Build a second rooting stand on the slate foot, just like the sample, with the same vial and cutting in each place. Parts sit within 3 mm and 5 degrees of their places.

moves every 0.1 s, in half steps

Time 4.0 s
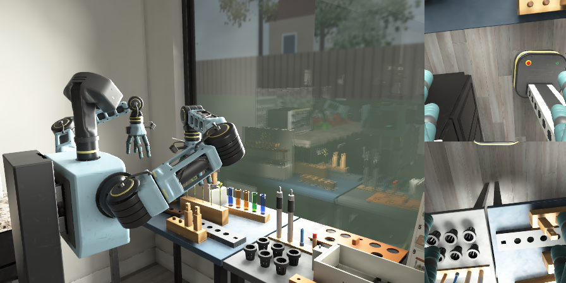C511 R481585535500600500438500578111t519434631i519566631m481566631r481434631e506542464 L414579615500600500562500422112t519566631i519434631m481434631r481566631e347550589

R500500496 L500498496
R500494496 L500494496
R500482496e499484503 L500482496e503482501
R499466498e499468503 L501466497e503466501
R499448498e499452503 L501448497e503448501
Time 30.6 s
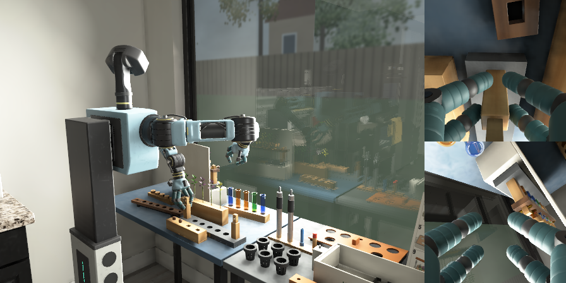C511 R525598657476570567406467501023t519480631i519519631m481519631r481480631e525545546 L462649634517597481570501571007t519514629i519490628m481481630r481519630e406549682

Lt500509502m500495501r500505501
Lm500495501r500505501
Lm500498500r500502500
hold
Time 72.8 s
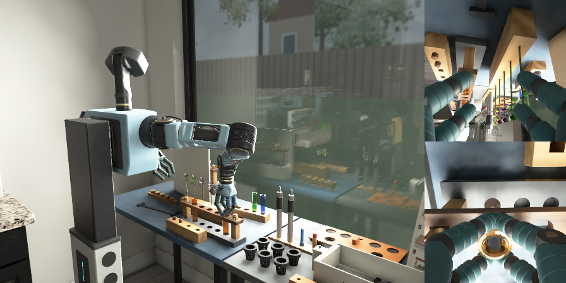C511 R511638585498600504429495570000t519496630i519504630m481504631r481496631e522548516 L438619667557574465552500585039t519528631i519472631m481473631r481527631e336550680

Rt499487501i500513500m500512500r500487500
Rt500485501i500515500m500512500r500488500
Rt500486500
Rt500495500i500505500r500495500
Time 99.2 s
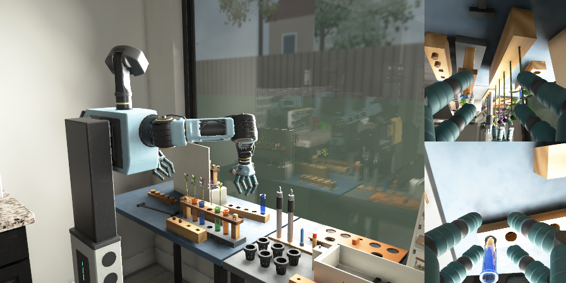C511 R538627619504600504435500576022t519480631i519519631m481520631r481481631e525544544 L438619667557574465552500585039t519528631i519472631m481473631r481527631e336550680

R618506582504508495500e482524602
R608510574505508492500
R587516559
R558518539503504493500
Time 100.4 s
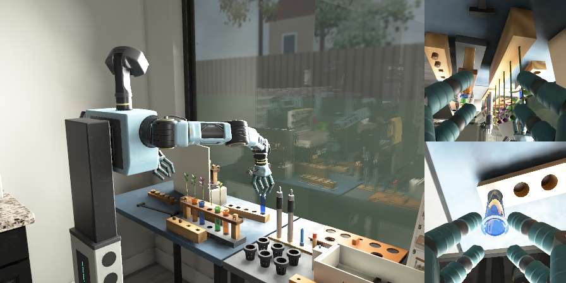C511 R557632633508599506439500579022t519480631i519519631m481520631r481481631e520551564 L438619667557574465552500585039t519528631i519472631m481473631r481527631e336550679

R500550496
R500540496
hold
hold
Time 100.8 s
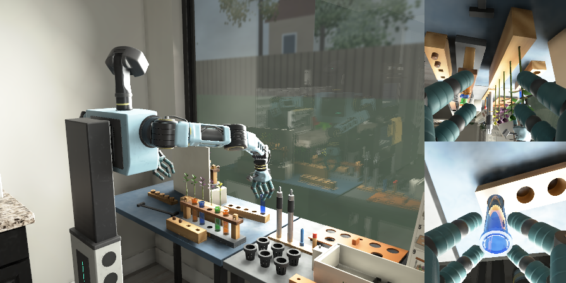C511 R557638633508599506439500579022t519480631i519519631m481520631r481481631e519555566 L438619667557574465552500585039t519528631i519472631m481473631r481527631e336550679

R498502497t500505500i500495500m500495500r500505500
hold
Rt500505500i500495500r500505500
Rt500505500i500495500m500495500r500505500
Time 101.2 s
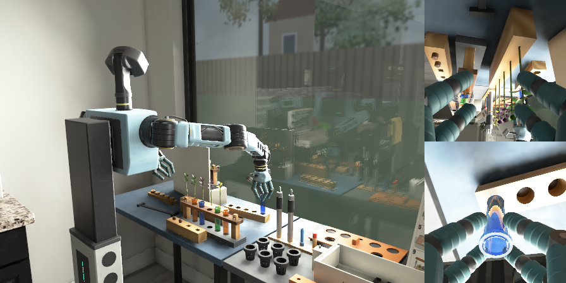C511 R557638633508599506439500579012t519486631i519514631m481515631r481486631e519556566 L438619667557574465552500585039t519528631i519472631m481473631r481527631e336550679

R499498498t500505500i500495500m500495500r500505500
Rt500505500i500495500m500495500r500505500
Rt500505500i500495500m500495500r500505500
Rt500505500i500495500m500495500r500505500
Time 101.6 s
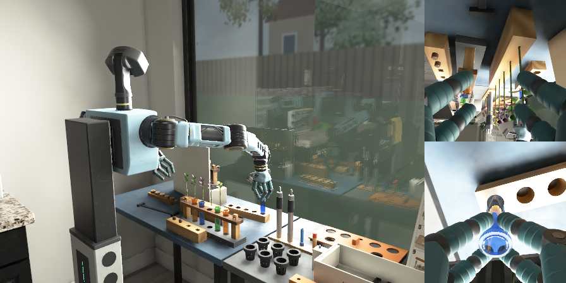C511 R557638633508599506439500579001t519492631i519509631m481509631r481491631e519556566 L438619667557574465552500585039t519528631i519472631m481473631r481527631e336550679

Rt500505500i500495500m500495500r500505500
Rt500501500i500498500m500499500r500502500
Rt500504498i500493497m500493497r500507497
Rt500508496i500487494m500488494r500512494
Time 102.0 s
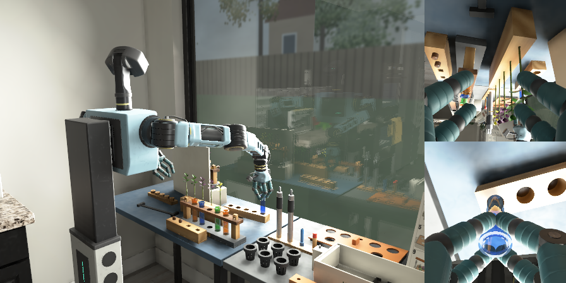C511 R557638633508599506439500579000t519494631i519507631m481507631r481493631e519556566 L438619667557574465552500585039t519528631i519472631m481473631r481527631e336550679

Rt500510496i500485493m500486494r500515493
Rm500487494
hold
hold
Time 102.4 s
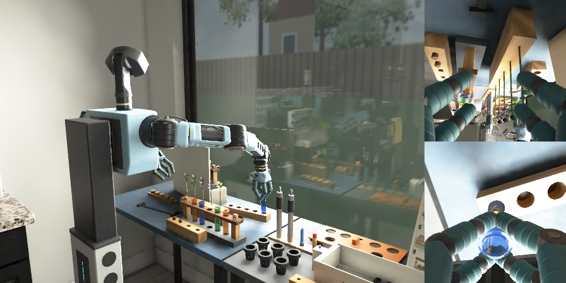C511 R557638633508599506439500579000t519495631i519507631m481503630r481498630e519556566 L438619667557574465552500585039t519528631i519472631m481473631r481527631e336550679

R498480497r500510495
R498462497
R499446498
R497438495
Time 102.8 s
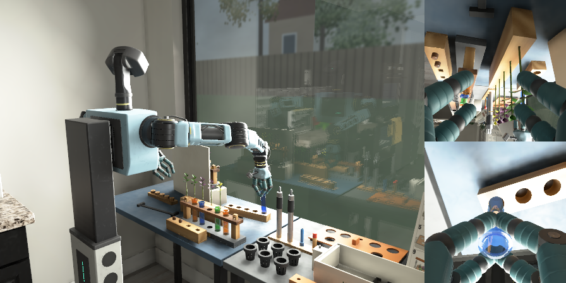C511 R557633633509599506439500579000t519495631i519507631m481503630r481497630e520553564 L438619667557574465552500585039t519528631i519472631m481473631r481527631e336550679

R484422489499498503500e512452478
R462410481499496503500
R428418465498494504500
R397436449496492505500
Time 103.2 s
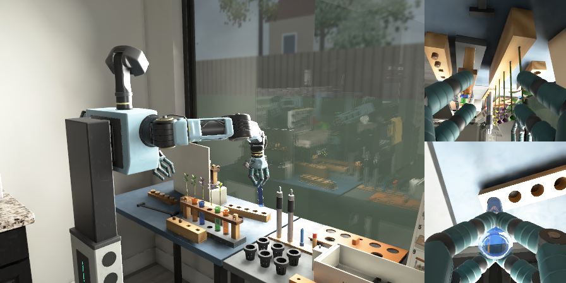C511 R553622631508599506437500578000t519495631i519507631m481504630r481497630e523545558 L438619667557574465552500585039t519528631i519472631m481473631r481527631e336550680

R373456438494492506500e514458425
R363466433494492506500e509464428
R359470431494494506500e504468436
R357472432495494508500
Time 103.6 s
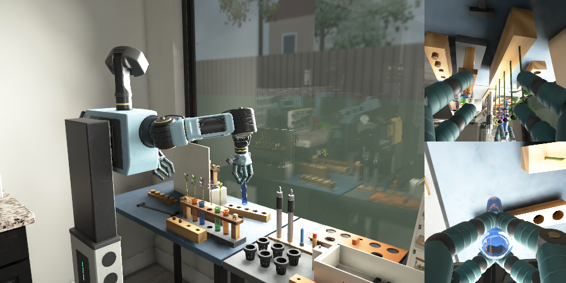C511 R532615621506600505434501575000t519495631i519507631m481504630r481497630e525538545 L438619667557574465552500585039t519528631i519472631m481473631r481527631e336550679

R357472432495494508500
R357474432495492508500
R359474431493492507500e499486468
R363476433493494507500e497484481
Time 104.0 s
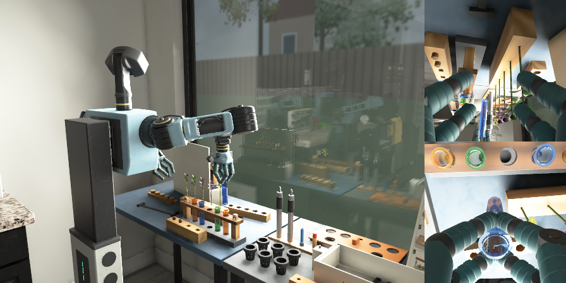C511 R507610610503600503431500572000t519495631i519507631m481504630r481497630e525536537 L438619667557574465552500585039t519528631i519472631m481473631r481527631e336550680

R384486443494494506500
R411498457
R445504473496496505500
R471504485
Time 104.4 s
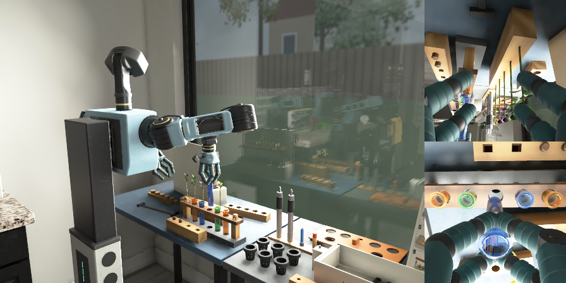C511 R494609604501600501429500571000t519495631i519507631m481504630r481497630e524534536 L438619667557574465552500585039t519528631i519472631m481473631r481527631e336550680

hold
hold
hold
hold
hold
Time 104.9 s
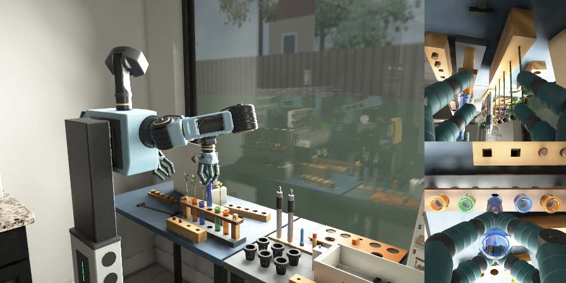C511 R493610603500600500429500570000t519495631i519507631m481504630r481497630e524534536 L438619667557574465552500585039t519528631i519472631m481473631r481527631e336550680

R498506497
R498514497
R498524497
R499530498
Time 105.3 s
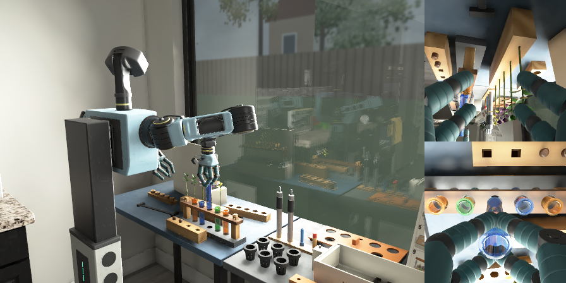C511 R493612603500600500429500570000t519495631i519507631m481504630r481497630e525535537 L438619667557574465552500585039t519528631i519472631m481473631r481527631e336550680

R501540497
R501552497503500501500
R501566497
R501574497504500502500e503530512
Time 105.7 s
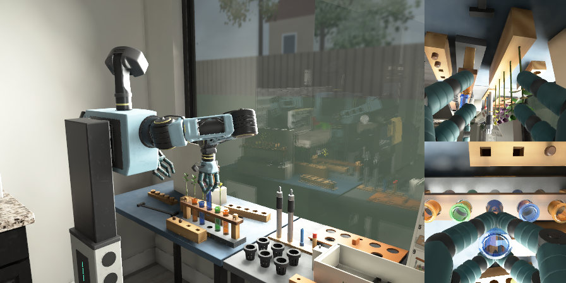C511 R493619603500600500429500570000t519495631i519507631m481504630r481496630e525539538 L438619667557574465552500585039t519528631i519472631m481473631r481527631e336550680

R502574496e502526515
R501566494
R500546496501500502500
hold
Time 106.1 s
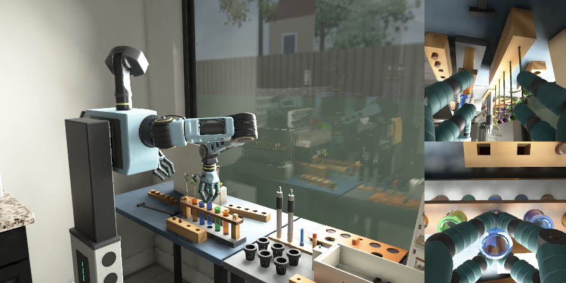C511 R493631603498600501429498570000t519495631i519507631m481504630r481496630e525543540 L438619667557574465552500585039t519528631i519472631m481473631r481527631e336550680

R499508498
Rt499506497i500489495m500493497r500507496
hold
hold
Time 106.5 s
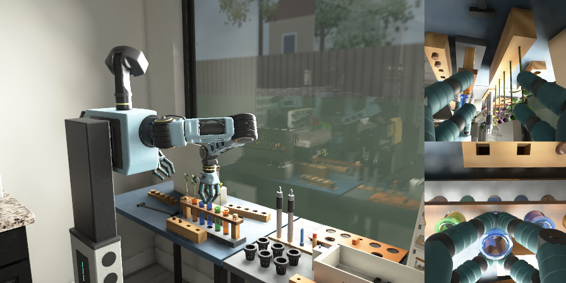C511 R493632603498600501429498570000t519495631i519507631m481503630r481497630e525543541 L438619667557574465552500585039t519528631i519472631m481473631r481527631e336550680

R499508498
R500516500r500507497
R500524500
R500526500m500493496r500508496
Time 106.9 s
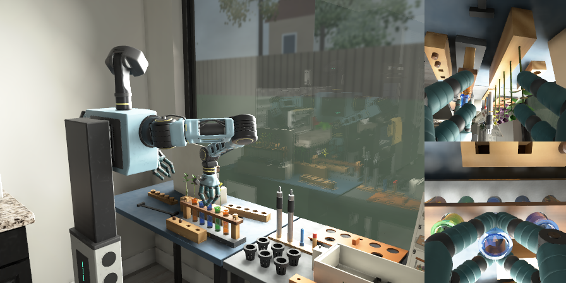C511 R493634603498600501429498570000t519495631i519507631m481504630r481496630e525544541 L438619667557574465552500585039t519528631i519472631m481473631r481527631e336550680

R499528498t500507497i500488495m500492496
R499528498
R499522498
hold
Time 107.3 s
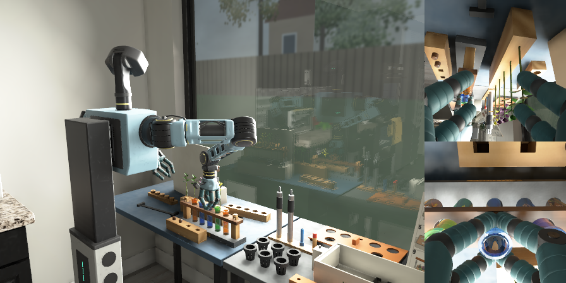C511 R493638603498600501429498570000t519495631i519507632m481503630r481497630e525547543 L438619667557574465552500585039t519528631i519472631m481473631r481527631e336550680

Rt500506497i500489495m500493497r500508497
hold
Rm500493497r500508497
Rt499508497i500488494m500491496r500509495
Rt499506497i500490495m500493496r500508496
Rt500499499i500498498m500501499r500499499
Rt500491500i500507500m500510501r500490501
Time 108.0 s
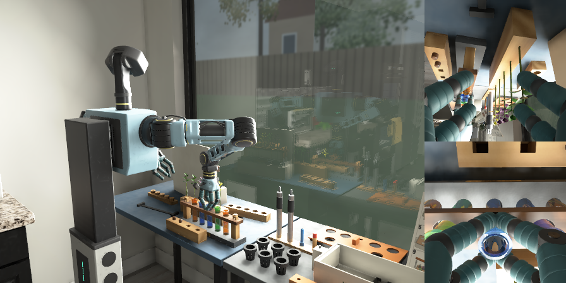C511 R493639603498600501429498570000t519494631i519506631m481504630r481496630e525547543 L438619667557574465552500585039t519528631i519472631m481473631r481527631e336550680

Rt500489500i500510500m500513501r500487501
Rr500488501
Rt500494501r500490501
Rt500496501r500492501
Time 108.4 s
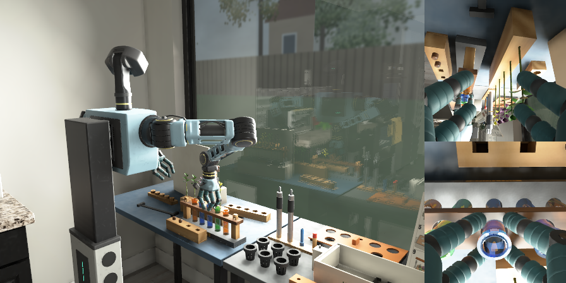C511 R493639603498600501429498570015t519484631i519515631m481516631r481485631e525547543 L438619667557574465552500585039t519528631i519472631m481473631r481527631e336550680

hold
R501490497t499491500i500506500m500506500r500489500 L500502504
R501470497t499491500m500505500r500490500 L501508516
R510446489t500495500r500494500 L504528536
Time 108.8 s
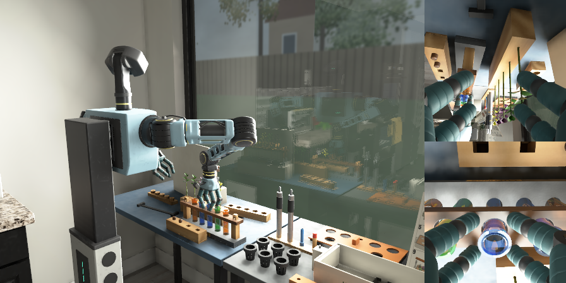C511 R493638603498600501429498570024t518478631i519519631m481519631r481477631e525546543 L438619668557574465552500586039t519528631i519472631m481473631r481527631e336550680

R526430474t500501500r500501500 L505556556
R549420457r500504500 L507580574
R568416443t500502500 L508594583
R582414431499500498500e479474381 L508600587503500501500
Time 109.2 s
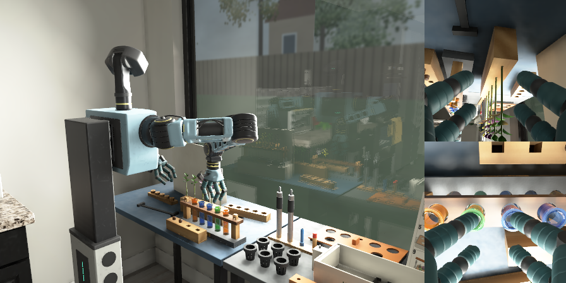C511 R499625598498600502429498570028t518477631i519522631m481522631r481477631e525542531 L440630679557574464552501585039t519528631i519472631m481473631r481527631e342553683

R588414425 L508602587
R588412423 L506596581
R588412423 L506586565
R590412422 L502566544
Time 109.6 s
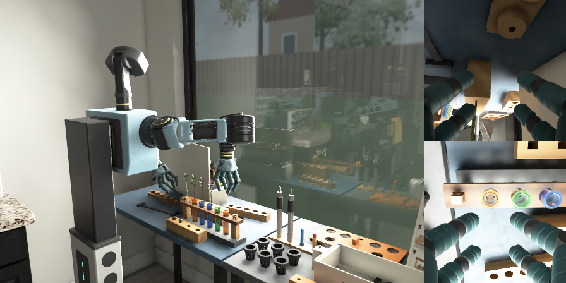C511 R514612587499600502429498570028t518477631i519522631m481522631r481478631e519540511 L441646692557574464553501585039t519528631i519472631m481473631r481527631e352561686

R590412422 L501540523
R590412422
R590412422496500498500
R590412422
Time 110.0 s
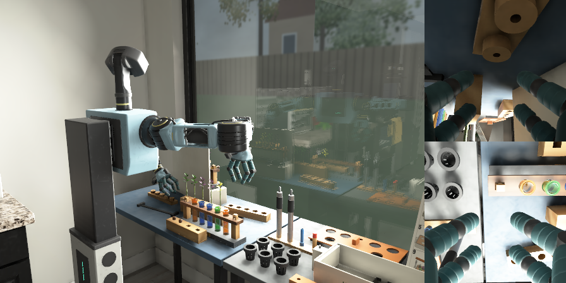C511 R528598575499600502429498570028t518477631i519522631m481522631r481478631e513544499 L441651695557574465552500585039t519528631i519472631m481473631r481527631e355564686

R589412424
R579426431
R562450444
R542472462
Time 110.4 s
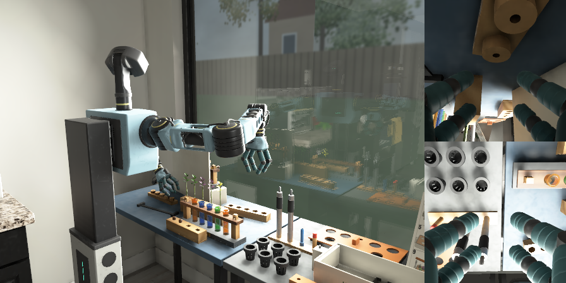C511 R541586564499600501429499570028t518477631i519522631m481522631r481478631e510545495 L441651695557574465552500585039t519528631i519472631m481473631r481527631e355564686

hold
hold
hold
hold
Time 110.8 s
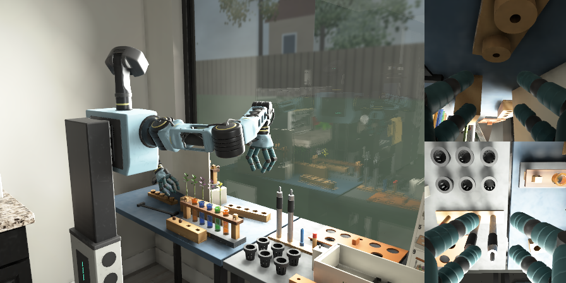C511 R544584562500600500429499570028t518477631i519522631m481522631r481478631e510545495 L441651695557574465552500585039t519528631i519472631m481473631r481527631e355564686

hold
hold
L498500501
L497500502
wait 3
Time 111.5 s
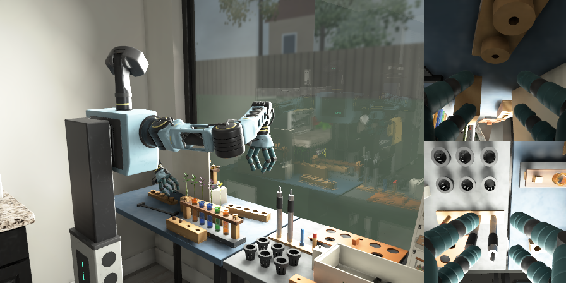C511 R544584562500600500429500570028t518477631i519522631m481522631r481478631e510545495 L441651695557574465552500585039t519528631i519472631m481473631r481527631e355564686

hold
L499510498500502500500
L501524497
L501536497
R497500499 L499540498500502500500
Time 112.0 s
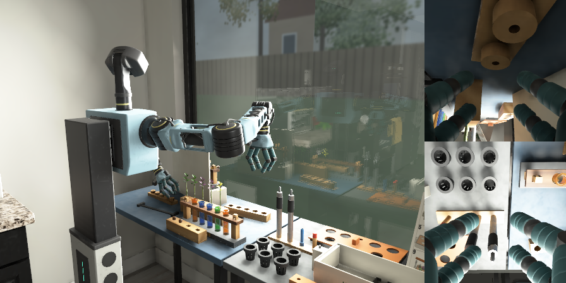C511 R544584562500600500429500570028t518477631i519522631m481522631r481478631e510545495 L441654695557574464553500585039t519528631i519472631m481473631r481527631e357566686

L500528500
L497516499
hold
Lt500495500i500505500m500505500r500495500
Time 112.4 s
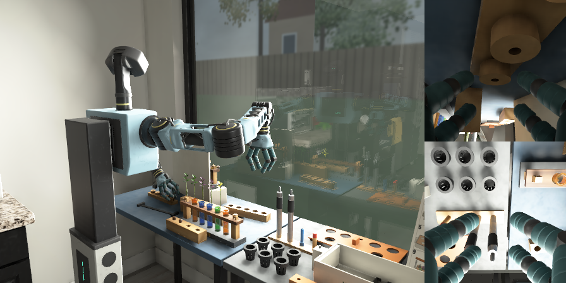C511 R544584562500600500429500570028t518477631i519522631m481522631r481478631e510545495 L441657695556574464554500584039t519528631i519472631m481473631r481527631e359568686

hold
Lt500495500i500505500m500505500r500495500
Lt500494500i500505500m500505500r500495500
Li500505500m500504500r500496500
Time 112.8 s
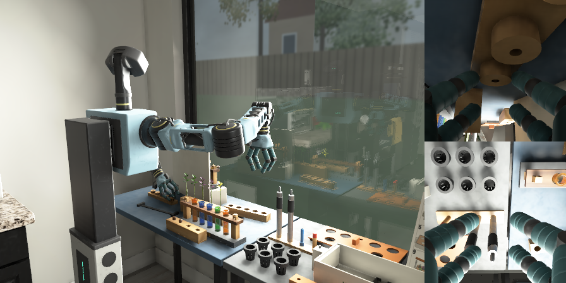C511 R544584562500600500429500570028t518477631i519522631m481522631r481478631e510545495 L441658695556574464554500584027t519521631i519478631m481478631r481522631e359568686

Lt500497499i500505499m500505499r500495499
Lt500495498i500509498m500508498r500492498
hold
Lt500494498m500506498r500494498
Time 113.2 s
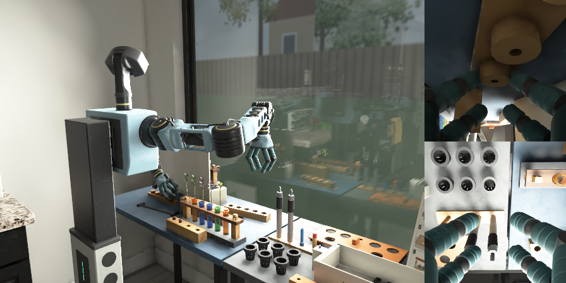C511 R544584562500600500429500570028t518477631i519522631m481522631r481478631e510545495 L441658695556574464554500584023t519519631i519480631m481486630r481514630e359568686

hold
Lt500495499m500501500r500499500
Lt500496499i500507498r500501500
Lm500499501
Li500506499m500498501r500502501
Lt500497500i500505499m500497501r500502501
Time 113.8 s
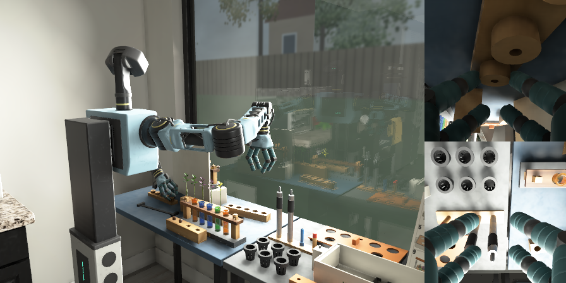C511 R544584562500600500429500570028t518477631i519522631m481522631r481478631e510545495 L441658695556574464554500584023t519519631i519480631m481487630r481513629e359568686

L499490498i500504499r500503501
L499474498t500498500
L500444500i500503499m500498500r500503501
L500410500500502500500t500498499m500498500
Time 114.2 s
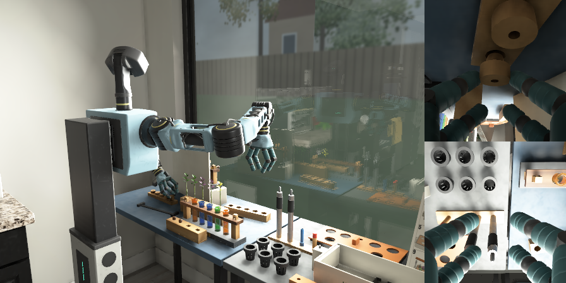C511 R544584562500600500429500570028t518477631i519522631m481522631r481478631e510545495 L441654695556574464554500584024t519519631i519479631m481485630r481515630e357566686

L499382498m500498500
L498362497500504500500t500499499i500502499r500502500
L500354486499506498500t500498499i500503499r500501500
L505354471499508498500t500496499i500506498m500502499r500497499
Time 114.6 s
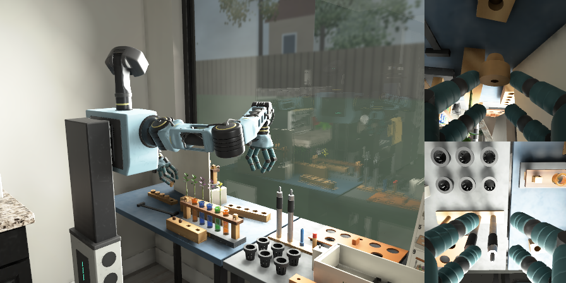C511 R544584562500600500429500570028t518477631i519522631m481522631r481478631e510545495 L441632694556575464555499584024t519520631i519479631m481483630r481517630e350557686

L513368442497508499500t500495499i500509498m500505499r500494499
L520392412498508501500i500509497m500506498r500494498e474466493
L526424384498508501500t500494499e489474498
L530454365t500495499i500507498m500501500r500499500
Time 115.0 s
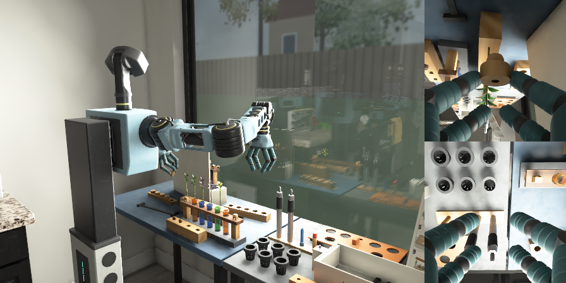C511 R544584562500600500429500570028t518477631i519522631m481522631r481478631e510545495 L445615681554575462558500581023t519519631i519480631m481489628r481512629e344551684

L534476355499508498500t500496499i500505499m500498501r500502501
L533490351t500497499i500504499m500497501r500503501
L535496350497508499500t500498499i500504499m500496501r500504501
L535498350i500503499
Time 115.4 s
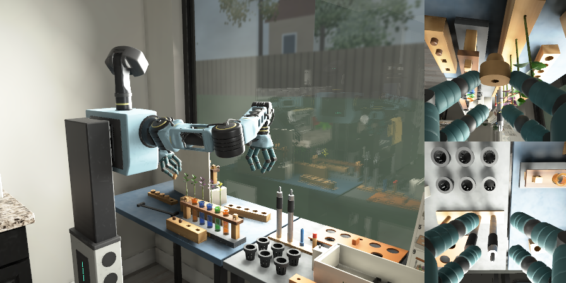C511 R544584562500600500429500570028t518477631i519522631m481522631r481478631e510545495 L451614658553575460561500579024t519520631i519480631m481486630r481515630e347550686

L538500351499506498500m500497501r500503501
L544500353499506498500t500497499i500505499m500500501r500501500e600502524
L555500356499506498500t500495499i500507498m500503499r500497499e621506523
L567500363499506498500i500508498m500504499r500496499e638510517
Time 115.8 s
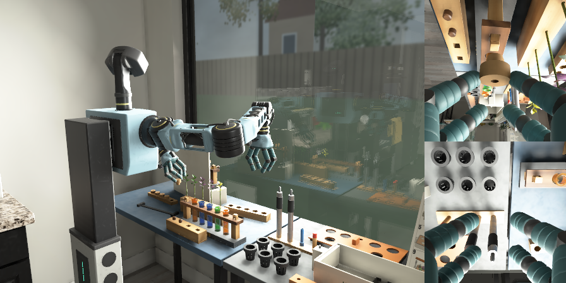C511 R544584562500600500429500570028t518477631i519522631m481522631r481478631e510545495 L457614638552575458563500578023t519519631i519480631m481485630r481516630e361551689

L578500370499506498500e653518502
L589500379499506498500t500496499i500507498m500501500r500499500e658524488
R497498499 L601500386t500497499i500506498m500499500r500501500e658528473
L608500394499504498500i500504499m500497501r500503501e654524459
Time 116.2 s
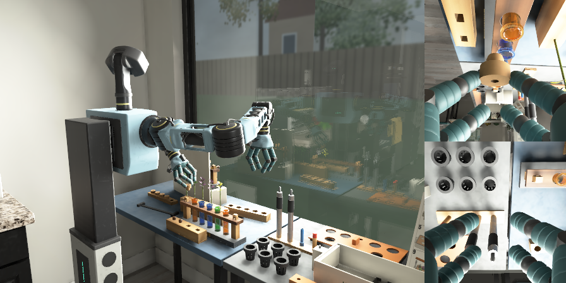C511 R544584562500600500429500570028t518477631i519522631m481522631r481478631e510545495 L473615616550575456566500575023t519519631i519480631m481487629r481513630e386554689

L614500399499504498500t500498500e651524442
L616500403501504497500i500503499m500497501r500503501e640518433
L616500403501504497500e631518422
L617498404501504497500t500498499i500502499m500498500e621518411
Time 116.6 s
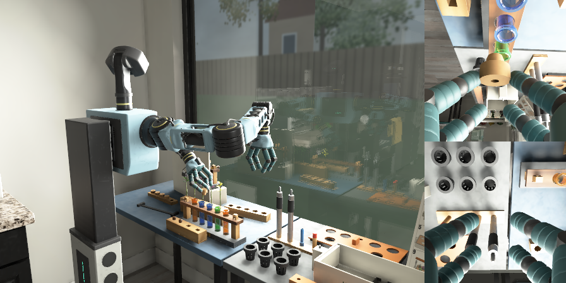C511 R544584562500600500429500570028t518477631i519522631m481522631r481478631e510545495 L492615600549575455568500573024t519520632i519479631m481484630r481516630e409557679

L615504406499504498500r500502500e610516404
L613512409499504498500
L594528424499504498500i500504499m500501500r500499500
L567548446501504497500t500495499i500508498m500505499r500495499
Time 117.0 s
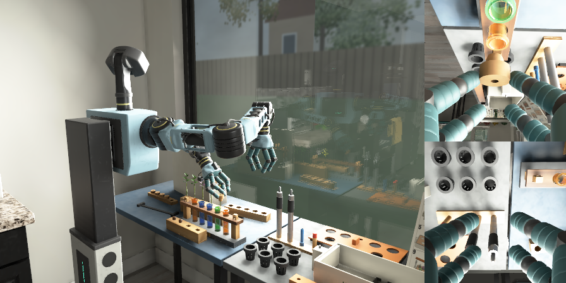C511 R545584562500600500429500570028t518477631i519522631m481522631r481478631e510545495 L508617588547575453570501572024t519519631i519479631m481483630r481517631e426560664

L537552469t500494498i500510497m500506498r500493498
L516538488r500495498
Lt500496499i500507499m500501500r500498500
Li500506499m500498501r500502501
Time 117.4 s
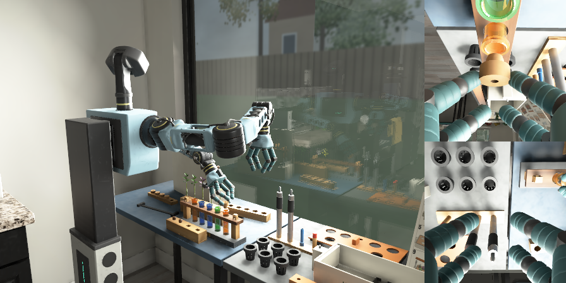C511 R544584562500600500429500570028t518477631i519522631m481522631r481478631e510545495 L512624584547574452571500571023t519519631i519480631m481488629r481512629e429564657

Lt500497499i500505499m500497501r500503501
Lt500498500i500504499m500497501r500503501
Li500503499m500497501r500503501
L498502501499500503500t500498500m500497501r500503501
